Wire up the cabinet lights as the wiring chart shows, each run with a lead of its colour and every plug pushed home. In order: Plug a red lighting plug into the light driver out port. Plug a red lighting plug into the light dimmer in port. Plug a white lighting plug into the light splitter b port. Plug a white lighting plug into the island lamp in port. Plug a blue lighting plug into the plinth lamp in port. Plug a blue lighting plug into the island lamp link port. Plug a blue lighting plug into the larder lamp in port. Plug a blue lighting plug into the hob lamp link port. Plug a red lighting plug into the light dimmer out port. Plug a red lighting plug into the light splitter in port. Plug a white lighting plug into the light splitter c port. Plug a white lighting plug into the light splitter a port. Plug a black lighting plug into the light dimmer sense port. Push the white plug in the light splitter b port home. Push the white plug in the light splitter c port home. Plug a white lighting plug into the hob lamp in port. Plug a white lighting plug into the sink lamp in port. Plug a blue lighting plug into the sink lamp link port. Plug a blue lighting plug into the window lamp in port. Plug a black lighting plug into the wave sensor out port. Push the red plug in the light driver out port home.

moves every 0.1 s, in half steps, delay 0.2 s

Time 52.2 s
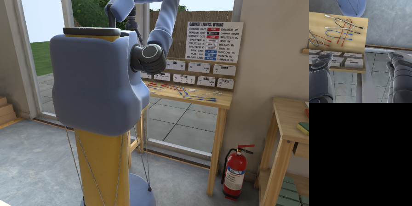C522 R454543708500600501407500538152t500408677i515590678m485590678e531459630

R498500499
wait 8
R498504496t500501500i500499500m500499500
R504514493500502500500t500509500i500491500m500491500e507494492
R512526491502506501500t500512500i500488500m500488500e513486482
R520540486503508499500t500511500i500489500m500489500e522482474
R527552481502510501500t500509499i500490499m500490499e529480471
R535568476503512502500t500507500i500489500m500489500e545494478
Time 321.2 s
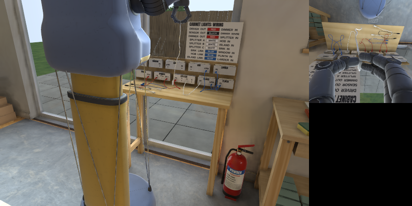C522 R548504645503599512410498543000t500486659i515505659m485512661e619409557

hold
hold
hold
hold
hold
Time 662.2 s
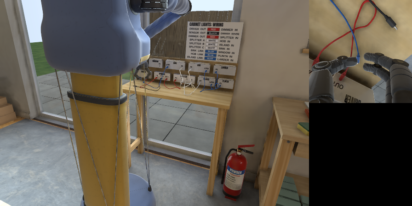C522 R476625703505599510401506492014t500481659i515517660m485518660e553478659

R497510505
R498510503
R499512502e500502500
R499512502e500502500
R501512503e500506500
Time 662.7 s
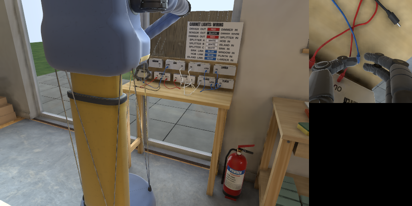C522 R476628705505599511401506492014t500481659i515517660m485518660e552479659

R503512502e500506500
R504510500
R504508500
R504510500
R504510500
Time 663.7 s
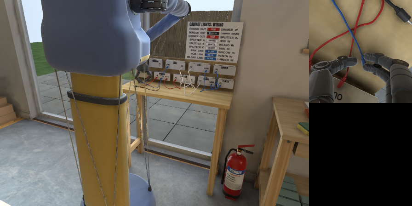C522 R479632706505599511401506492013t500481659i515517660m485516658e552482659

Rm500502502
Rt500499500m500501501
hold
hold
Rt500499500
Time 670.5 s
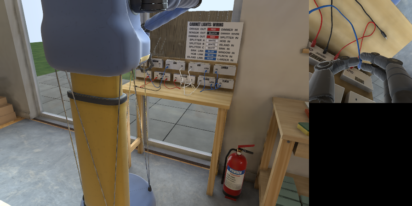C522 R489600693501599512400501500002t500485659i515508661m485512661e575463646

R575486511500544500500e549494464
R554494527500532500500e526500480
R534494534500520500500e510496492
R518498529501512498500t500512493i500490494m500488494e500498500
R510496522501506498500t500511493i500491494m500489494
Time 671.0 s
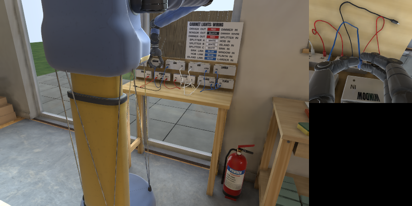C522 R507596696504599511406499535002t500486659i515508661m485512661e586462638

R505498512501504498500
R500500507
R498502503
R499500502
hold
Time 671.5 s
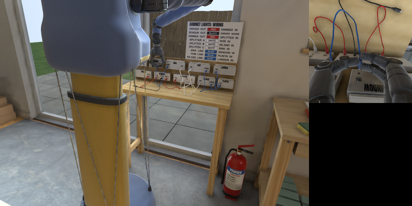C522 R509595700505599511408500539002t500485659i515508661m485512661e586462639

hold
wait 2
R497500501500502500500t500513492i500490494m500488493
R500500504503504499500
R502500508504504498500
R502500508
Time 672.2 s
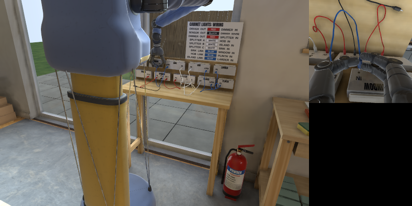C522 R510595701505599513408500540002t500486659i515508661m485512661e586462639

R501500510
R502500508
R502500508
R500500507
R502500508t500514492i500489493m500487493
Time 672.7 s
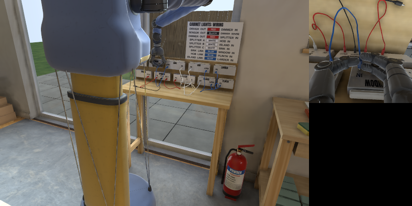C522 R511595703506599513409500541002t500486659i515508661m485512661e586462639

R503500511t500515490i500488492m500485492
R503500511t500517489i500486491m500484491
R504502514
R504502514
R504500514
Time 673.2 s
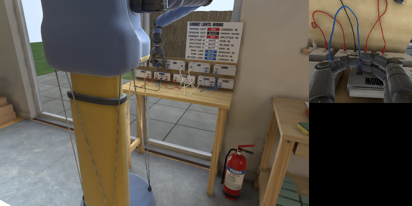C522 R512595705506599513409500541002t500486659i515508661m485512661e585462639

R505500515
R498502499
hold
hold
hold
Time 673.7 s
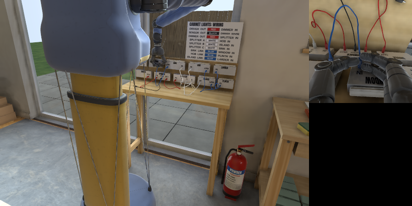C522 R512595705506599513409500541002t500486659i515507661m485512661e586462639

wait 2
Rt500516490i500488492m500485492
Rt500506495i500498496m500495495
Rt500495498i500511498m500506498
Rt500489500i500516499m500511499
R496500500t500488501i500515500m500512500
Rt500492501i500509501m500508501
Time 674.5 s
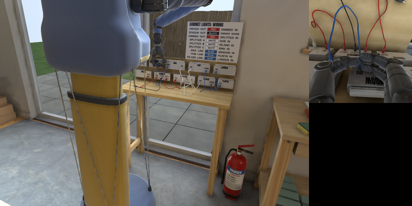C522 R512595705506599513409500541006t500485657i515512659m485514659e586463639

R497500498t500498500
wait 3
R497500498
hold
R496494495
R493482489
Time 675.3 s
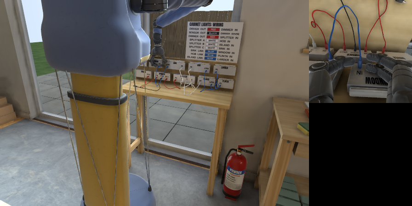C522 R512595705506599513409500541026t500475658i515524660m485524660e586462639

R486476480500496500500
R476480470500490500500
R465496461500482500500
R453516449500472500500e491502507
R441532442497464501500e486508512
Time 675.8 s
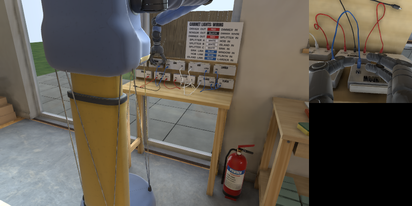C522 R508591700505599514407500536026t500475658i515524660m485524660e586460638

R433542440497460501500
R428552441497456501500
R424562448499454502500
R423566457499456502500e457544533
R423568462497456501500
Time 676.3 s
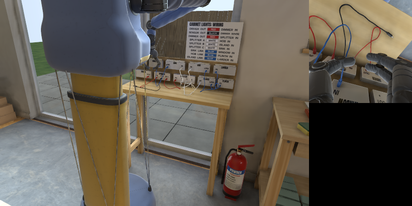C522 R492601686500599513400500501026t500475658i515524660m485524660e580467644

R423566462498456499500
R424564455500456500500
R434556459499460502500e455538525
R448554470499464502500
R464548483500470500500
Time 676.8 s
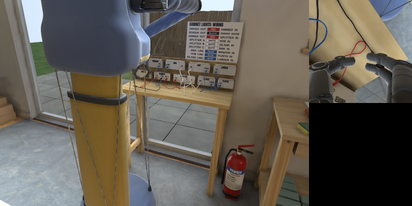C522 R471620674496599510409500458026t500475658i515524660m485524660e565479653

R478538494500478500500
R490528501500484500500
R495518504500490500500
R496510502
R496504500500498500500
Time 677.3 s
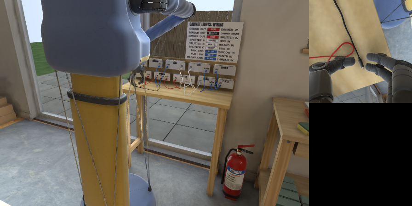C522 R465629673494599509419500441026t500475658i515524660m485524660e560485655

hold
hold
hold
R498504499
R495506501
R492508502499502502500
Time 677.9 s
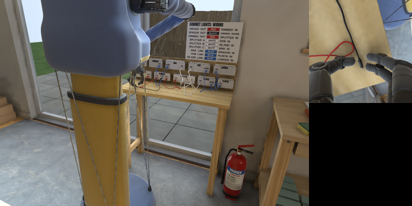C522 R465630673494599509420500440026t500475658i515524660m485524660e560485655

R491510504
R494510503
R492510505
R492510505
R495508504
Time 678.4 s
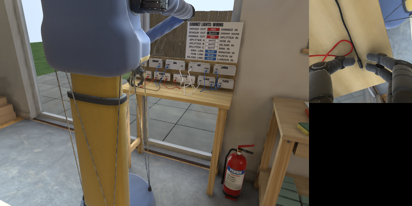C522 R464632674493599508419499441026t500475658i515524660m485524660e559488656

R496506502
R496506502
R495506501
R495506501
R495506501
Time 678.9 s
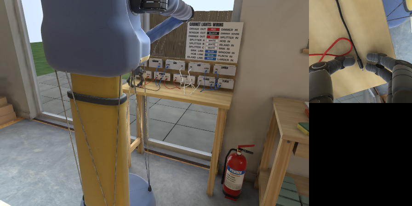C522 R463634675493599508419499441026t500475658i515524660m485524660e558489656

R495506501
R494508503
R498500499i500501502
hold
hold
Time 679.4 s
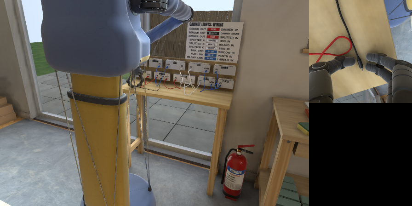C522 R462634675493599508419499441025t500476658i515523659m485524660e557489656

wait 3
Rt500505500i500495501m500495500
R499504497i500495500
Ri500495500m500495500
Rt500503500i500495500m500495500
R498502499t500503500i500495500m500495500
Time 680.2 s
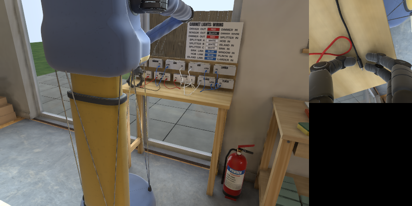C522 R463634675493599508419499441017t500480658i515519660m485519660e558489656

Rm500495500
Rt500499500i500496501m500495500
R498502499i500496501m500500499
Ri500496501
Ri500495500m500502500
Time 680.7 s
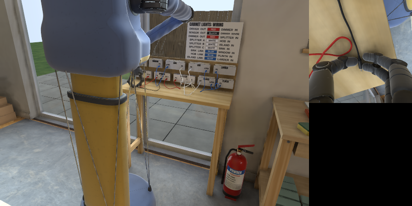C522 R463634675493599508419499441010t500481659i515513660m485514661e558489656

R498504499i500495500
Rt500504499i500499500m500498500
R498502499t500507497i500499498m500495498
Rt500509496i500497498m500493497
Rt500504498i500499499m500496498
